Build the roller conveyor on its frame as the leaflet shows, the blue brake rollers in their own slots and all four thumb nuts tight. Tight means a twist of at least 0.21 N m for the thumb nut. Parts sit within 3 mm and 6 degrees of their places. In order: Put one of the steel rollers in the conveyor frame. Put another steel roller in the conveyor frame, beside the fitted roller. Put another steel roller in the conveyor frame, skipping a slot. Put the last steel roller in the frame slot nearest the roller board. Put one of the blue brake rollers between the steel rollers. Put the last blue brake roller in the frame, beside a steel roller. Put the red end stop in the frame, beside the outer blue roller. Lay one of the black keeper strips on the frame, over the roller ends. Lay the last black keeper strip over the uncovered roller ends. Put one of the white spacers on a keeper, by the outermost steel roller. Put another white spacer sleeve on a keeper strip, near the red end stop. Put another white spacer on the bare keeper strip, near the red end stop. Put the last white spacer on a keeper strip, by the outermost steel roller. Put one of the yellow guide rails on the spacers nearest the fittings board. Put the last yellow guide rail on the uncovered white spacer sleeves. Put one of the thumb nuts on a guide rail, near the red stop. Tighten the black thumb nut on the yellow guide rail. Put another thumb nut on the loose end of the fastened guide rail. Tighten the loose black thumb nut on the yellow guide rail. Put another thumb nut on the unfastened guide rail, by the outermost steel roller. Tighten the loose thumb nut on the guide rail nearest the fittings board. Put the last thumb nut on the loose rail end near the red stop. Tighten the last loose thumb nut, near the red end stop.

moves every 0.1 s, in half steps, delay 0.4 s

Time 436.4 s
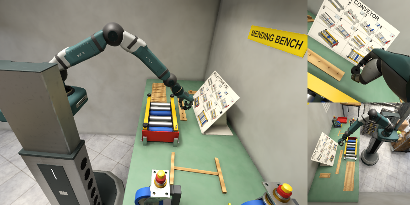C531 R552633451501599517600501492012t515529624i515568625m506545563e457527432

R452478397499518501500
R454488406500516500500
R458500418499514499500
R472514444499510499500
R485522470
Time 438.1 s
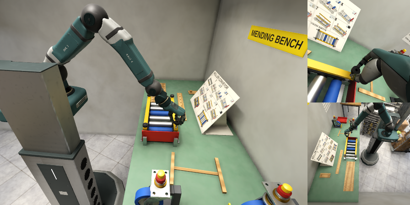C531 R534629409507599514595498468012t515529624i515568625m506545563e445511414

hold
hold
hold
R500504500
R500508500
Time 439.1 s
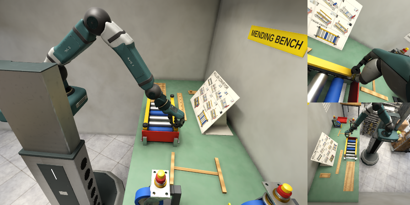C531 R534633409507599515595498468012t515529624i515568625m506545563e447513413

R503502503496494501500t500506499i501494499m500500499
R506502503491488503500t500502500i500498500m500500499
R506502503489486503500t500499500i500501500m500500501
R504502504489484503500t500497500i500504500m500500501
R504502513489482503500t500496500i500506500
R505502523489482503500t500492499m500499505
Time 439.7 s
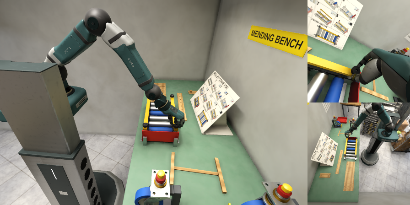C531 R534634409507599514595498468012t515529624i515568625m506545563e448514413

R502502528490480501500m500499507
R498502527490482501500t500496500m500499507
R480500519494488500500m500500505
R464500506497496500500m500500504
R475498482500502500500
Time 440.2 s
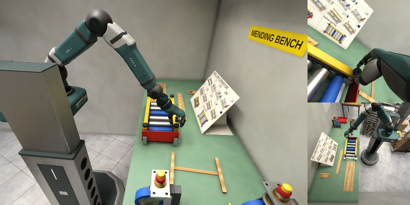C531 R535635411503600504599497484021t515523625i515573625m507544565e449515415

R495498460500508500500
R497500448500510500500
R490502446501510501500
R521500458501508501500i499493500
R560500479
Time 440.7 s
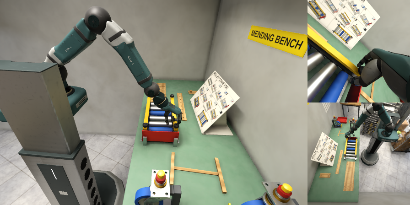C531 R531635415503600499600497493025t515519625i515574625m507543573e447512416

R555502508500496500500i500499500
R520502536499492499500
R506496552500490497500
R506498555501490499500t506503500
R476500539t508507500
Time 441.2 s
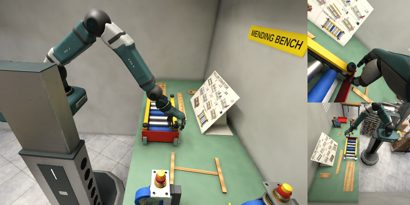C531 R536635404503600500599497486025t515519625i515573626m507543574e449515412

R439500517t506509499
R445498486500504500500t502503500
R480498461500508500500t499500500
R496502449500510500500
R491502445501510501500
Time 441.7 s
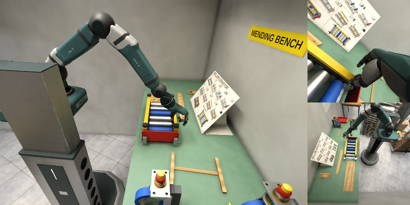C531 R538635415503600499600497493026t515517625i515574626m507543574e450516417

R519500457501508501500i499494499
R560500479500502500500
R555502511500496500500i500499500
R522502537500492500500
R504496551500490500500i500501500
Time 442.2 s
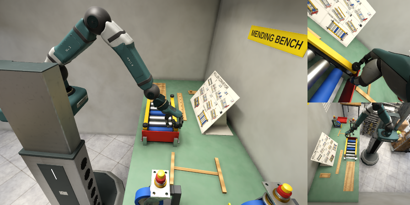C531 R531635408503600499599497489026t516520624i515579626m507543574e447512413

R506498555499490499500
R476500539t508507500
R439500517t506509500
R445498486501504499500t501503500
R481498463500508500500t499500500
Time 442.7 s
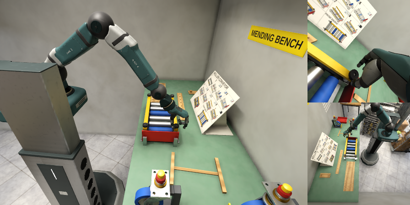C531 R538635410502600500600498491030t509514624i515574625m507543574e450517415

R497502450501510501500
R491502445501510501500t499499500i499495500
R519500457i499494500
R560500479500502500500i500494500
R555502511500496500500i500499500
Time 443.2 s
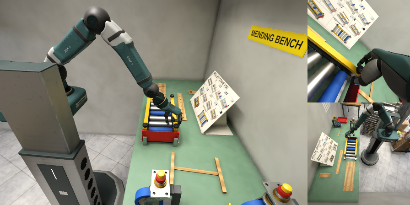C531 R530634413504600500600496492025t517521625i516578626m507543574e447513416

R522502537500492500500
R504498554500490500500i500501500
R504498557500490500500t507503500
R476500539t508507500
R440500516t505508500
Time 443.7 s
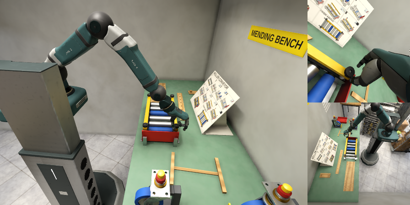C531 R538635404503600500599497487023t515520625i515573626m507543574e450517413

R447498485501504499500t501503500
R480498461500508500500t499500500
R494502450501510501500
R490502446501510501500i499495499
R521500458i499494499
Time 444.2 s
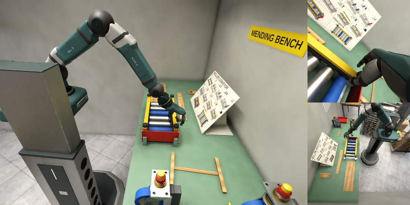C531 R536635415502600499600498494025t516519624i515574626m507543574e448514417

R560500479500502500500i500494499
R556502510500496500500i500499500
R522502537500492500500i500501500
R503498552500490500500
R504498557501490499500
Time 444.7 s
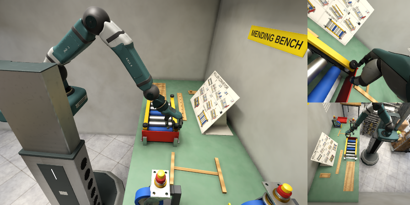C531 R530635406503600500599497487024t516520625i515575625m507543574e448513413

R476500539t508507500
R440500516t506508499
R445498483500504500500t501503499
R481498466500506500500t499500500
R505502470500506500500
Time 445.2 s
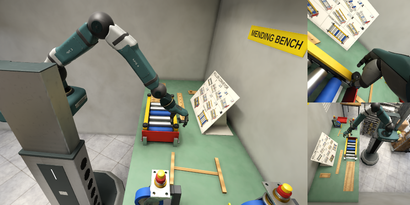C531 R538635411502600500600498492031t510513625i515574625m507543574e451517416

R502502482i499495500
Rt499499500i499495500
hold
Ri500492499
R493500490500502503500
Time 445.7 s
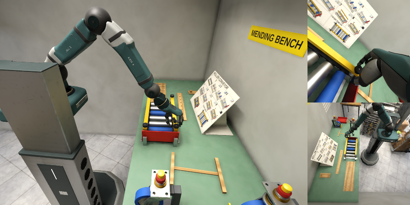C531 R532635411503600500599497491025t516520624i515577625m507543574e447513415

R484500471501506501500i501492499
R494502462500508500500i501491499
R536502468i501490499
R564500489500500500500
R545500521500494500500i500503500
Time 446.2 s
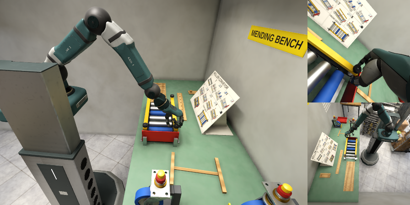C531 R532635410503600500599497490026t515519624i515578626m507543574e447513414

R513500543500492500500
R506498555500490500500i499505500
R500500552500492500500t508504501
R464500534t509509500
R436500506t505508500i500500501
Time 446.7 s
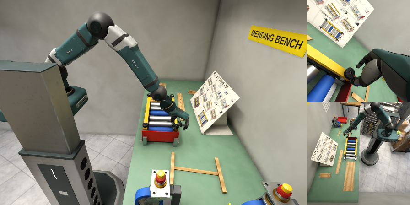C531 R539635406503600500599497488024t512518624i516569625m507543574e450517413

R455496476500504500500t500502500
R487498457500508500500t498499500
R493504449500510500500i499497499
R497502450500510500500i499494499
R535500461i500493499
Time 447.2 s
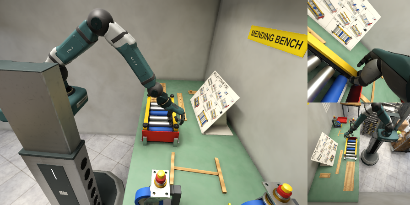C531 R534635415502600500600497493024t516520624i515574625m507543574e448513417

R563500487
R546502520500496500500i500499500
R514500544500492500500i500501500
R506496555500490500500
R497498552500492500500t508505500
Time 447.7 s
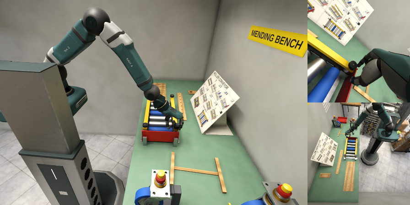C531 R533634405503600500599497487024t515520624i515574625m507543574e448514412

R464500534t509509500
R438500507
R455496476499504499500t500501500
R487498457500508500500
R494504448501510501500t498499500
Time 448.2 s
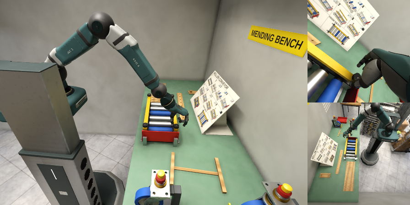C531 R539635414502600500600498493029t513515625i515574625m507543574e450517416

R498502449501510501500
R532500461i499494500
R563500487500500500500
R546502520500496500500i500499500
R514500544500492500500
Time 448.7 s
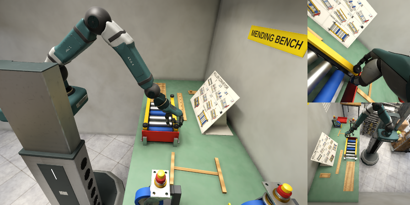C531 R531635409503600500599497489026t516520624i516579626m507543574e447512414

R506498555499490499500i500501500
R499498551499490499500t508505500
R464500534t509509500
R438500507501500499500
R455496476501506499500t500501500
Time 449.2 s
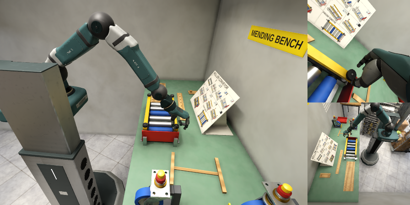C531 R539635408502600500599498489028t508515624i515573625m507543574e450517414

R487498457500510500500t498499500
R494504448500510503500
R498502449501510501500i499494499
R533500463i499493499
R561500489500500500500i500496500
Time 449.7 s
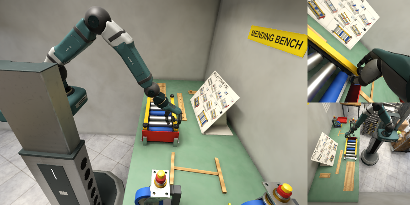C531 R531634413504600500600496492024t517521624i516576626m507543574e447513416

R546502520499494501500i501500500
R516500543500492500500i500501500
R507496554500490497500i500501500
R499498551500492497500t508506500
R464500534t508510500
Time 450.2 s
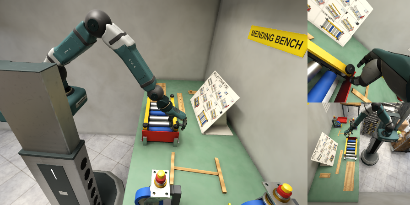C531 R537635405503600500599497486024t516520624i515573625m507543574e450516412

R436500508
R457496478500504500500t500501500
R487500457500508500500t498499500
R494504448500510503500
R497502448501510501500t499499500
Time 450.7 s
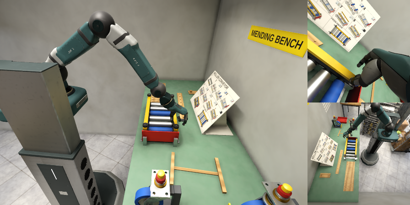C531 R536635415503600500600497493025t516519624i515574625m507543574e449515417

R532500458i499493499
R563500487500500500500
R548502521499494501500i500499500
R514500544500492500500i500501500
R504496554500490497500
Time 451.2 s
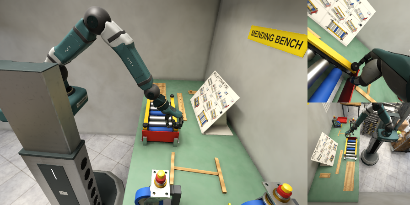C531 R531635406503600500599497487025t515520625i515576626m507543574e447513413

R497498552501492499500t511503500
R462500539500496500500t515507501
R439500511t514510500
R457498475501506499500t503503500
R491498462500508500500t498500500
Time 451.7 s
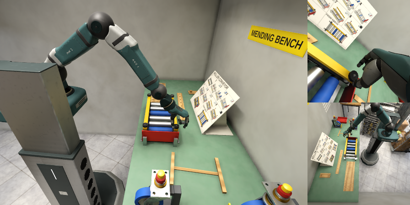C531 R539635409503600500600497490027t504516624i515574625m507543574e451517415

R505502473t496498500
R500502486i499496500
R495500491500502500500t499499500
Ri499494500
R499502499
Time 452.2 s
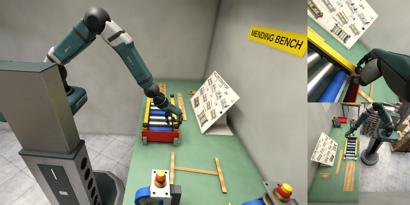C531 R531634413504600500600496492024t519521624i516577625m507543574e447513415

R494502494501502501500i500492499
R485500476501506501500i500492499
R494500462500508500500
R535502467i501490499
R562500490500500500500i501497500
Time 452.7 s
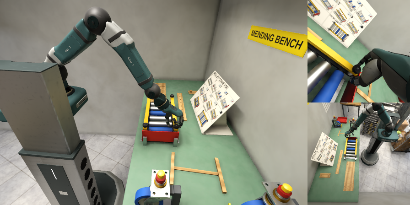C531 R532635410503600499599497490026t515520624i515577626m507543574e447513415

R545502521499494501500i500503500
R513500543500492500500i500504500
R507498554500490500500
R500498552500492500500t508506500i500502500
R464500537t512510500
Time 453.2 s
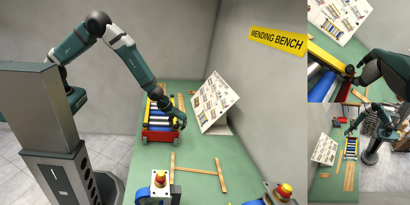C531 R535635404503600500599497486022t515520624i515570625m507543574e450516412

R438500507t506509500
R455498476500506497500t500501500
R491498464
R505502473500504503500t498498500i499498500
R500502486500502503500i499496500
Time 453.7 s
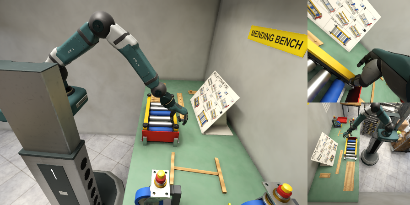C531 R537635415502600500600498493025t516519624i515574625m507543574e449515417

R496500493
Ri499494500
R496502490497498500500i499492499
R488500473486488500500i500492499
R499500465477478499500i501492499
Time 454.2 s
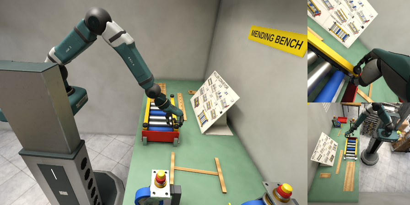C531 R532635411503600499600497491026t516520624i516578626m507543574e447513415

R543500478476472501500
R566500506477468499500i500498500
R539502535479466498500i500503500
R500500552479466495500
R486498560483470494500
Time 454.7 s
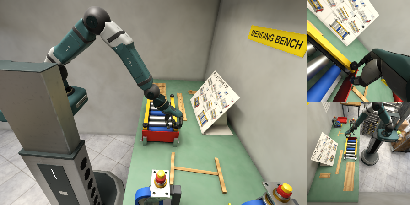C531 R531635406504600491600496499023t516520624i515573625m507543574e447513413

R485500553489478497500t510503500
R477498525t512509500
R472500494499500499500t508510500
R482500473501506499500t502503500
R498500472t498500500
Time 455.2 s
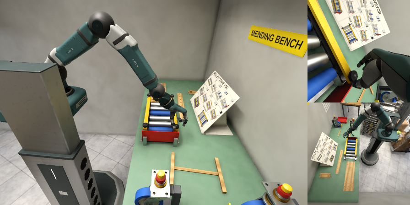C531 R538635412511596475596496528031t506512624i515573625m507543574e450516417

R508500479500504500500t497498500
R506500486
R502498490500502500500
hold
R500500500
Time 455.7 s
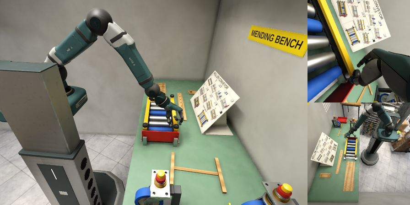C531 R534635412513595473595496530022t517521624i515573625m507543574e448514417

hold
hold
R497500497t500503500i500498500
R497502497t500505500i500496500
hold
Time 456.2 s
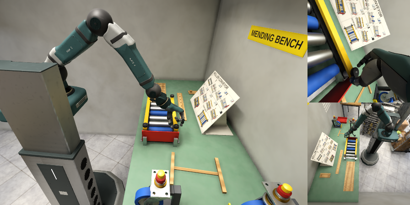C531 R535635410512595473596496528024t516520624i515573625m507543574e449514417

Rt500504500i500497500
Rt500503500i500497500
R500498500501502501500t500503500i500497500
R500498497508512503500t500499500i500497500
R502498496517520503500i500496500
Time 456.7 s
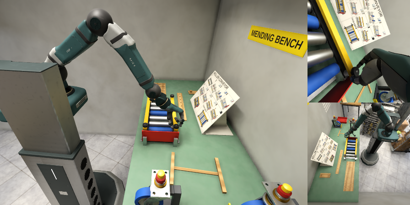C531 R535635410512595472596496528018t516524624i515570625m507543574e449514416

R502500496521526505500t500506499i501495499
R500500497521526505500t501519495i502484495m500500497
R500500497521526502500t503528491i504475491
R500500497521526502500t504527490i504475490m500500497
R500498497520528500500t506529489i504473489m500500497
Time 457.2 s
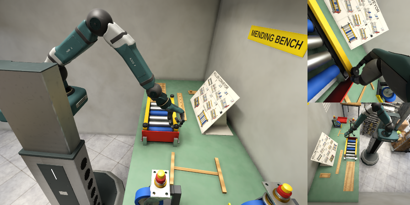C531 R535635410508597479598496519016t515525624i515567625m507543574e449514416

R500498497520528500500t507529489i503472488m500500497
R500498497520526498500t508529489m500500497
R500500497520526498500t509529489m500500497
R499500499520528498500
R499500496520528495500t512530488m500500497
